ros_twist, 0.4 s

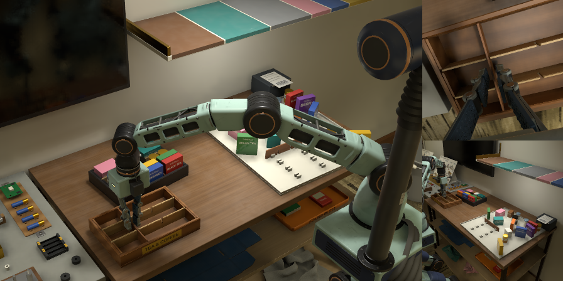R 463 513 56, 1 0 -100, 1 -100 0, 16. Base. Camera -628 1072 1163, 66 -50 -56, -59 -81 3

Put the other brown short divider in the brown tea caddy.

twist: {linear: {x: 0.006, y: -0.110, z: 0.142}, angular: {x: 0.04, y: 0.02, z: -0.26}}
gripper: {position: 0.016}
cmd_vel: {linear: {x: 0.000, y: 0.000}, angular: {z: 0.000}}
